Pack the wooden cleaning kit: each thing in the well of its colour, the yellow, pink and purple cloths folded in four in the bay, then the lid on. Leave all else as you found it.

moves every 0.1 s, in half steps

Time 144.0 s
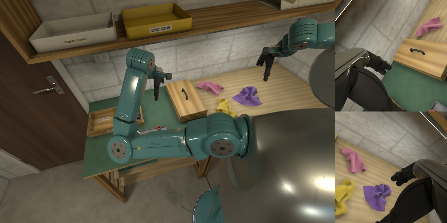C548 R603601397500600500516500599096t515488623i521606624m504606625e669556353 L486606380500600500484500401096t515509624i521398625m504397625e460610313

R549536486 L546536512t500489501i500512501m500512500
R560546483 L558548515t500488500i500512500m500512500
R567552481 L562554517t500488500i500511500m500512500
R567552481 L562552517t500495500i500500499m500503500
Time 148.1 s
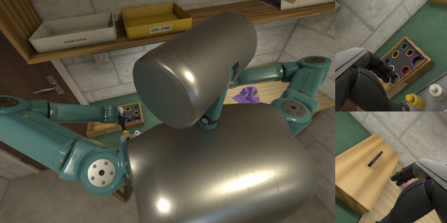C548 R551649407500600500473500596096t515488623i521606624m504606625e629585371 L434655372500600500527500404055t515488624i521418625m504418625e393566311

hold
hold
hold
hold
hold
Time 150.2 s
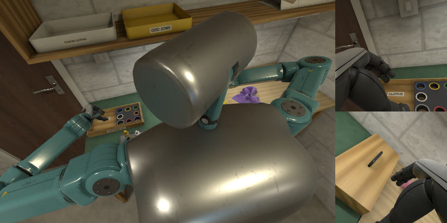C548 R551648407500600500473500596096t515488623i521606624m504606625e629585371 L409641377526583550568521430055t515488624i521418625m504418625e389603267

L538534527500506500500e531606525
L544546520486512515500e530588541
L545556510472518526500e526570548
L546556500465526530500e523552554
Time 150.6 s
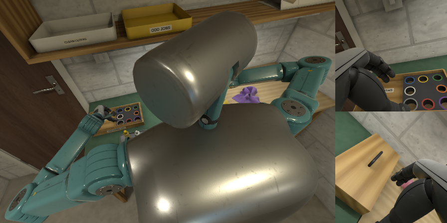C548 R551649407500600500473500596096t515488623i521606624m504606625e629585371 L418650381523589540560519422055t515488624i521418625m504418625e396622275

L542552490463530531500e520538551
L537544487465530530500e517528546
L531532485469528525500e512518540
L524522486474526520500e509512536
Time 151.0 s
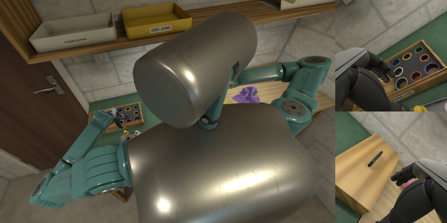C548 R551649407500600500473500596096t515488623i521606624m504606625e629585371 L426660378508599511538507408055t515488624i521418625m504418625e399629285

L517516490481520518500e507508527
L512510493487514511500e506506518
L507504496493508504500
hold
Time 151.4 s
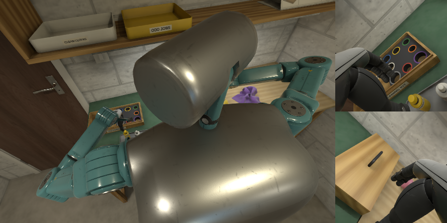C548 R551649407500600500473500596096t515488623i521606624m504606625e629585371 L429663376500600500527500404055t515488624i521418625m504418625e400630289

hold
L500510500500500500500t500498500i500501500m500501500
L500520500t500493500i500507500m500507500
L500530500t500498500i500504500m500504500
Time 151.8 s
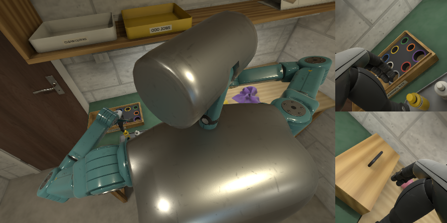C548 R551649407500600500473500596096t515488623i521606624m504606625e629585371 L428665376500600500527500404052t515486624i521420625m504420625e401631289

L500538500t500491499i500506499m500503499
L498542499t500499500i500502500m500502500
L500544500t500496500i500505500m500505500
L500544500t500497500
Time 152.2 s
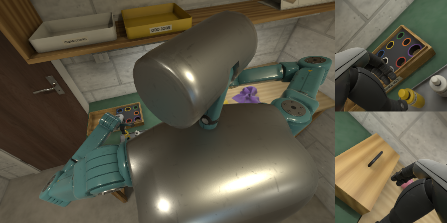C548 R551649407500600500473500596096t515488623i521606624m504606625e629585371 L428674376500600500527500404042t515482624i521425625m504424625e403633287

L500540500t500498500i500501500m500501500
L500530500499500502500t501486498i500508499m500504499
L500518500t500499500i500501500m500502500
L500508500t500495499i500504499m500503499
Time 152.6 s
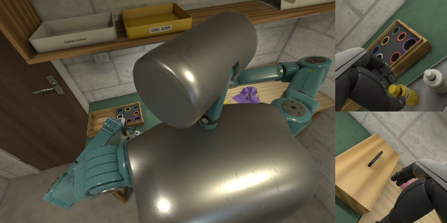C548 R551649407500600500473500596096t515488623i521606624m504606625e629585371 L428680376500600500527500404028t516473623i521432625m504429625e404635286

Lt499505501i500497501m500500501
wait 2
Lt500498500i500503500m500503500
Lt500495500i500506500m500506500
Li500506500
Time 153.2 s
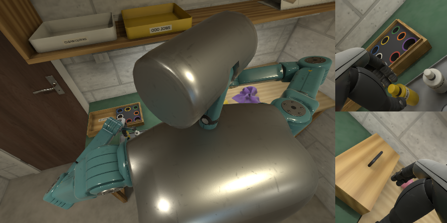C548 R551649407500600500473500596096t515488623i521606624m504606625e629585371 L428680376500600500527500404029t515475624i521432626m504431626e405636286

Lt500496500i500506500m500506500
Lt500496500i500506500m500506500
Lt500496500i500506500m500506500
Lt500496500i500507500m500506500
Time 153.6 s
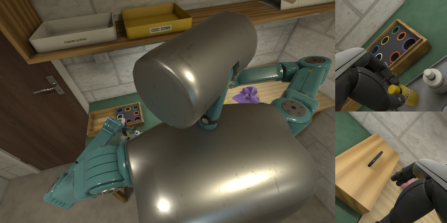C548 R551649407500600500473500596096t515488623i521606624m504606625e629585371 L428680376500600500527500404017t515470624i521439626m504438626e405636286

Lt500501500i500507499m500501499
Li500507499
Lt500494499i500504499m500503499
Lt501484496i499507497m500506498
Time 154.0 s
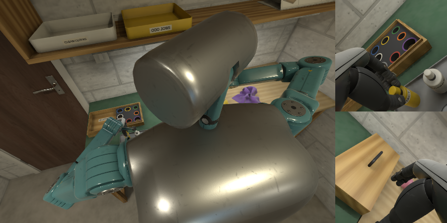C548 R551649407500600500473500596096t515488623i521606624m504606625e629585371 L428680376500600500527500404015t515472625i521444626m504440625e405636286

Lt502483495i499507497
Lt502486496
Lt502490497m500502499
Lt502488496i500510496m500503499
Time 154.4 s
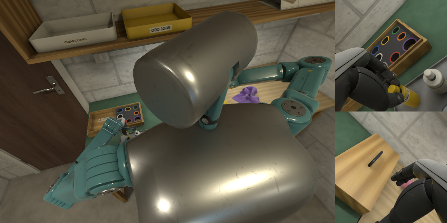C548 R551649407500600500473500596096t515488623i521606624m504606625e629585371 L428680376500600500527500404010t515468624i521443626m504443624e404635286

Lt502485496i499512496m500504499
Lt502484495i499512495
L500498500
L500486500
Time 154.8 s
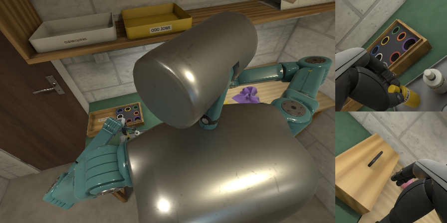C548 R551649407500600500473500596096t515488623i521606624m504606625e629585371 L428680376500600500527500404010t515468624i521443626m504443625e404635286

L500466500
L499444502
L497430510
L495446536
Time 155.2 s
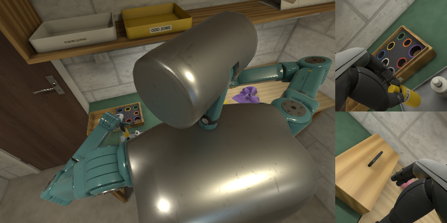C548 R551649407500600500473500596096t515488623i521606624m504606625e629585371 L428670377500600500527500404010t515468624i521443625m504443625e402633288

L490472561
L489490574
L490496578
L489498580t502482494i499513495m501505498
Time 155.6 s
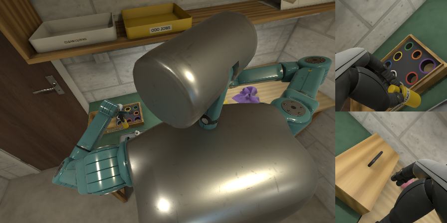C548 R551649407500600500473500596096t515488623i521606624m504606625e629585371 L426666391500600499527499404010t515468624i521443625m504443625e406634302

L489500580t502480493i499515494m501505497
L488500577t502478492i499516493m500506497
L488500577m500506497
L488500577
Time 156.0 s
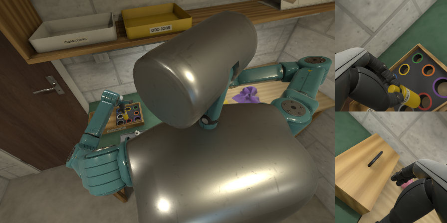C548 R551649407500600500473500596096t515488623i521606624m504606625e629585371 L423666408500600499527499404009t515468624i521443625m504444624e411633316

L489500580t503478492
L489500580
L488502577
L488514569
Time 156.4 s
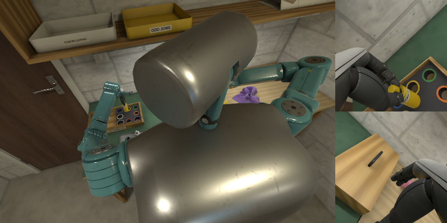C548 R551649407500600500473500596096t515488623i521606624m504606625e629585371 L420666425500600499527499404009t515468624i521443625m504444624e419627331

L491526558
L495530534
L497526512
L498516499t502481494i499514495m500505498
